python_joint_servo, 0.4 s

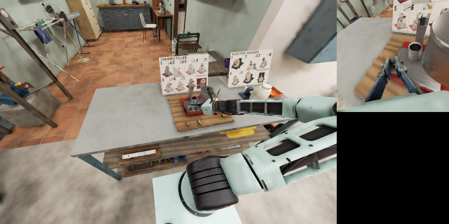R joints -89 -58 -122 122 29 18 64, 503 -139 87, 65 49 -58, 60 -80 0, 13. Torso joints 343. Base. Camera -3 120 656, 64 -12 -75, -19 -98 0
arm.servo_j([-1.546, -1.017, -2.123, 2.131, 0.500, 0.310, 1.116])
arm.gripper.move(0.013)
torso.move(0.343)
base.move(0.000, 0.000, 0.000)

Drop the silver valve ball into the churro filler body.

arm.servo_j([-1.550, -1.027, -2.128, 2.130, 0.497, 0.303, 1.111])
arm.gripper.move(0.008)
